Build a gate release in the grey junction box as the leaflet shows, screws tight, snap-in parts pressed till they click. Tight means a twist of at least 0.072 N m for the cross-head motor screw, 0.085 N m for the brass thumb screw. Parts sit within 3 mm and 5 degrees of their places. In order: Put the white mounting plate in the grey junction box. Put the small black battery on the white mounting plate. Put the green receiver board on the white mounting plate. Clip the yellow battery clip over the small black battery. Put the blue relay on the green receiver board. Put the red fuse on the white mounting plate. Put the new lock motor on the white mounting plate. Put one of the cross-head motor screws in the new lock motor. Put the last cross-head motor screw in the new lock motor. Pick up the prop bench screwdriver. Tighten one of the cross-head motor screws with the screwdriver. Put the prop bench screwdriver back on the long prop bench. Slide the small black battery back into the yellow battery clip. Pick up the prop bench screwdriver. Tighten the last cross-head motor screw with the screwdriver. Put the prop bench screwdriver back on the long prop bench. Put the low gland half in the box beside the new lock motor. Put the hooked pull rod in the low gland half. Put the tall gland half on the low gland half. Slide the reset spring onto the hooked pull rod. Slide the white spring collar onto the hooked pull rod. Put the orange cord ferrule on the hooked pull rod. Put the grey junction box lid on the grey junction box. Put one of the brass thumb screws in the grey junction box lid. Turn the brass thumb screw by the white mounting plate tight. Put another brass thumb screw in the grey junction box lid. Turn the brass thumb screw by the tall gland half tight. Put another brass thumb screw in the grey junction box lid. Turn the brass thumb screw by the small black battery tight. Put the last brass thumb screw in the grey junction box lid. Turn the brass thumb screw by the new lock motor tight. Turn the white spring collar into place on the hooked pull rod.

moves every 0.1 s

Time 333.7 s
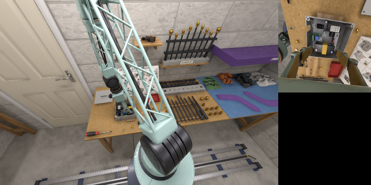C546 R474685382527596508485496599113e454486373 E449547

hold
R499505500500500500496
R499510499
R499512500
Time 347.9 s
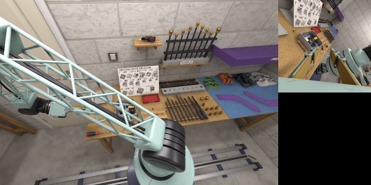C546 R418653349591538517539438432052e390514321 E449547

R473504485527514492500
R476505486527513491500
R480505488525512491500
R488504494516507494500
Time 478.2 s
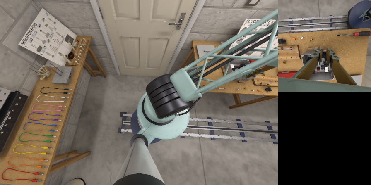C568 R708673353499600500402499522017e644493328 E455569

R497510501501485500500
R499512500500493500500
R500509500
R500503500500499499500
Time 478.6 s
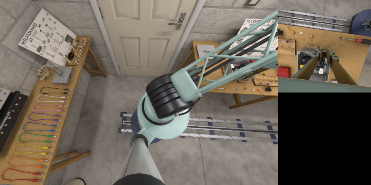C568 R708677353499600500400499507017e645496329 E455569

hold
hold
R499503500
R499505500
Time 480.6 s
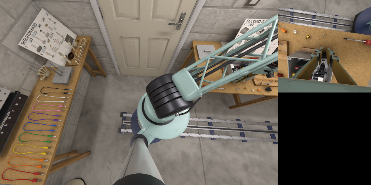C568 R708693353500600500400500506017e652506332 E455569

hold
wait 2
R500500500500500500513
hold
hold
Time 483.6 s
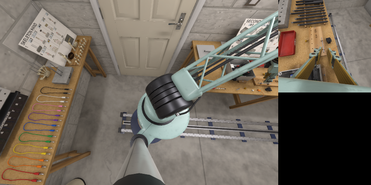C568 R753678349554583488468507405027e651506335 E455569

R512514500495486494500
R511514500495486494500
R509513499496487495500
R506513500497489496500
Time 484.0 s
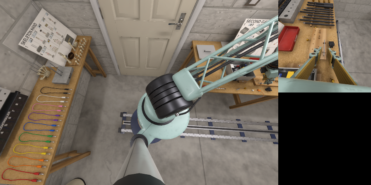C568 R758684349562578494488501401027e656512334 E455569

R502508501498494497500
hold
hold
hold
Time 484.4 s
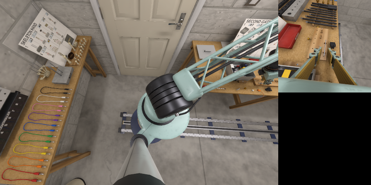C568 R758686349564577496493500400027e657514334 E455569

hold
R500501500500500500492
R500505500
R500510500
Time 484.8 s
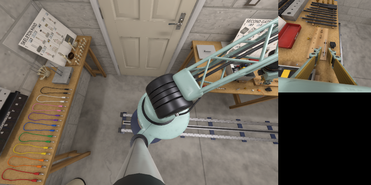C568 R758687349564577496493500400023e657515334 E455569

R500512500
R500511500
R499506500
hold
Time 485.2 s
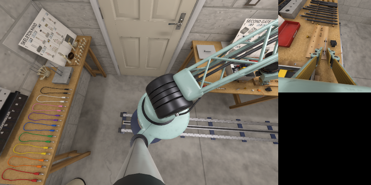C568 R758691349564577495493500400019e659518335 E455569

hold
hold
R501500500500500500481
hold
R500500500
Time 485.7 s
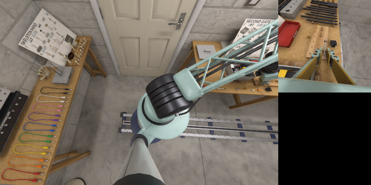C568 R758691349564576496493500400016e659518335 E455569

hold
hold
hold
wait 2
R499491500500502500500
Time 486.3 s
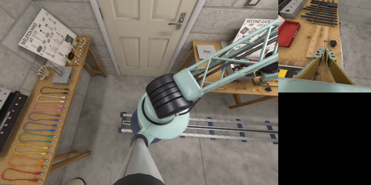C568 R758691349564577496493500400002e659518335 E455569

R498482500500504500500
R495478501500508501500
R493481502500513501500
R491481504499515500500
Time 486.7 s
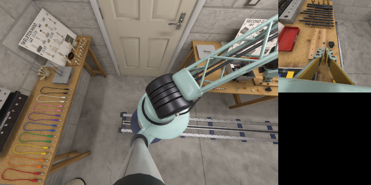C568 R757683349563577491485501401002e654512337 E455569

R487481505498517500500
R483483506498519500500
R480484507498520501500
R474484509498522501500
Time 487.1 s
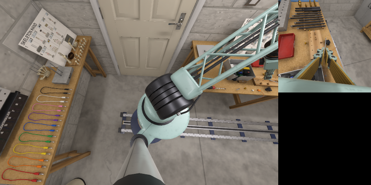C568 R750674352559577474458501409002e647508346 E455569

R468485511499525501500
R464488513498526500500
R462491514498526501500
R461495514498526501500
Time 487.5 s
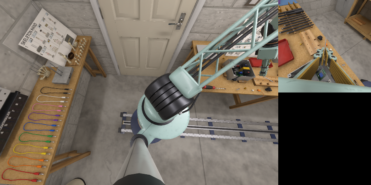C568 R735668357546577455428502430002e640507358 E455569

R462497513498527502500
R463501513499527502500
R465503513499526502500
R468505512499526501500
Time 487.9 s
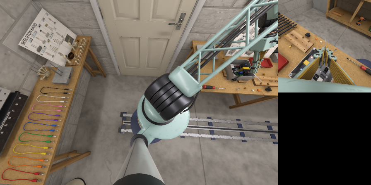C568 R719667363525577441408501462002e637512367 E455569

R472507511499526501500
R477509508499526502500
R482512506500524502500
R489519503500517502500
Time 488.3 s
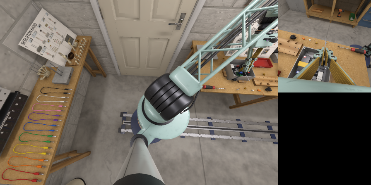C568 R709671367502576435400501498002e641522371 E455569

R495525501500509501500
R499528500500504500500
R500527499
R500524499
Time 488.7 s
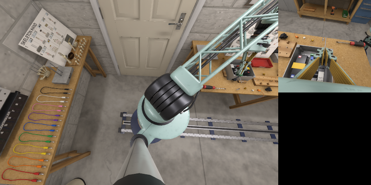C568 R708682367495576435400499507002e646533373 E455569

R500518500
R500510500
R500503500
hold
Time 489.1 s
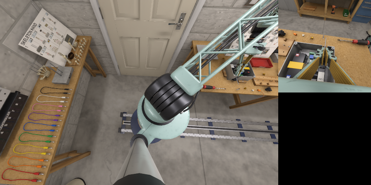C568 R708687367496576435400500506002e647536374 E455569

hold
R499503500501501500500
R499506500
R500507500500501500500
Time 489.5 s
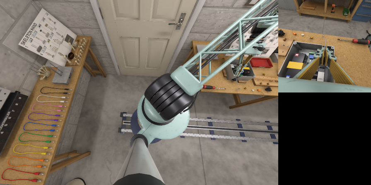C568 R708688367495577436400500507002e647536374 E455569

R500505500
R500503500
hold
hold
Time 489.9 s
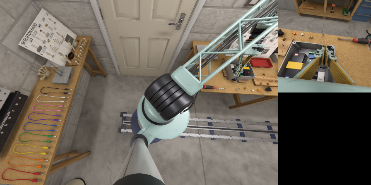C568 R708689367495576436400500508002e648537374 E455569

R500500500
R500498500
R500498499
R500499498
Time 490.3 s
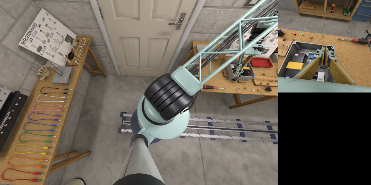C568 R708688367495577436400500508002e648537374 E455569

R500502499
R500503500
R500503500
hold
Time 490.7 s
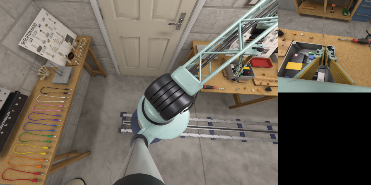C568 R708689367495576436400500508002e648537374 E455569

hold
R500499500
R500497501
R500497502
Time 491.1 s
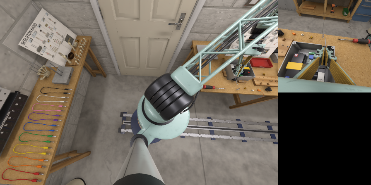C568 R708688367495577436400500508002e648537373 E455569

R500499503
R500502502
R500503501
hold
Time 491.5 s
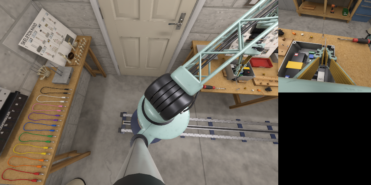C568 R708689368495576436400500508002e648538374 E455569

R501502500
hold
hold
R500500501
R500498500
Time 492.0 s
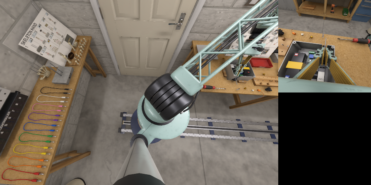C568 R708689368495576436400500508002e648538374 E455569

R501498499
R502499498
R501502498
R500503499
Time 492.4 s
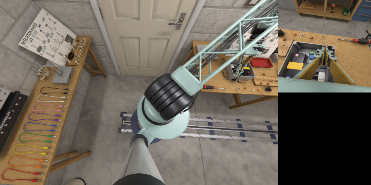C568 R708689367495577436400500508002e648537373 E455569

R500503500
hold
hold
R500500500
R500498501
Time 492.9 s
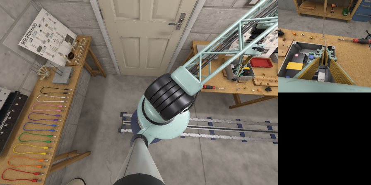C568 R708689367495576436400500508002e648537373 E455569

R499498501
R497499502
R498502501
R499503500
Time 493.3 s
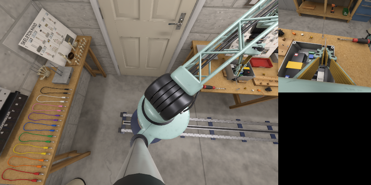C568 R708689367495577436400500508002e647537374 E455569

R500503500
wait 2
R500500500
R501498500
R502498500
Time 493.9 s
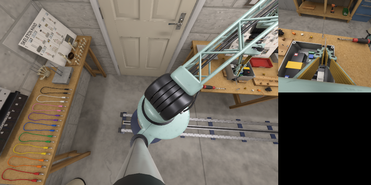C568 R707689367495577436400500508002e647537374 E455569

R503499500
R502502500
R500503500
R500503500
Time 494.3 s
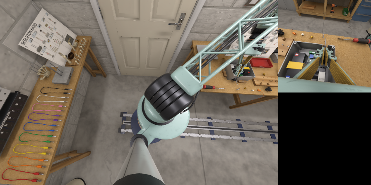C568 R708689367495576436400500508002e648538374 E455569

R500502500
hold
hold
R500500500
R500498500
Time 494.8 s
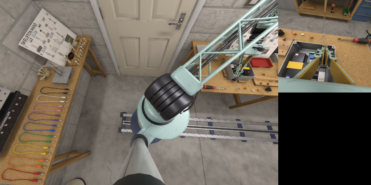C568 R708689367495577436400500508002e648538374 E455569

R498498499
R497499499
R498502499
R500503500
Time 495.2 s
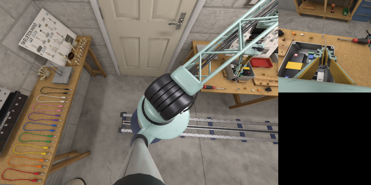C568 R707689367495577436400500508002e647537374 E455569

R500503500
hold
hold
R500500500
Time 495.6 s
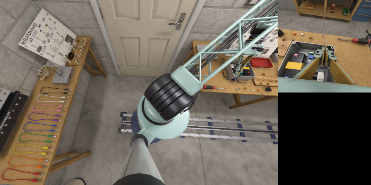C568 R707689367495576436400500508002e647537374 E455569

R500498500
R501498499
R501499497
R501502498
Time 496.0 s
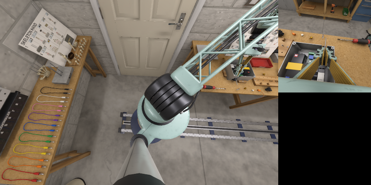C568 R708688366495577436400500508002e647537373 E455569

R501503499
R500503500
hold
hold
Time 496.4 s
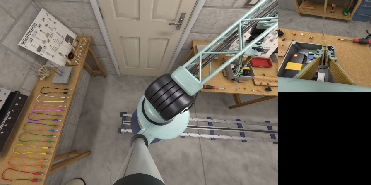C568 R708689366495577436400500508002e648537373 E455569

hold
R500501500
R500502500
hold
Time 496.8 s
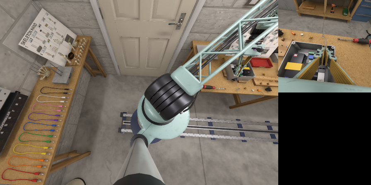C568 R708690366495576436400500508002e648538373 E455569

hold
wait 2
R500500500500500500510
R501500500500500500506
hold
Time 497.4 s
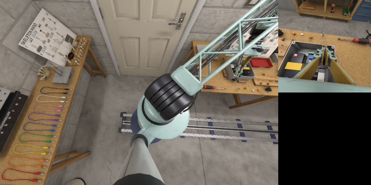C568 R708690366495576436400500508004e648538374 E455569

R500500500
R500499500
R500493500
R500486500
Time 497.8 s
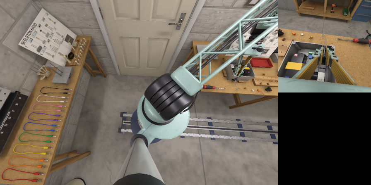C568 R708689367495576436400500508012e648537373 E455569

R500478500
R500474500
R500477500
R500483500
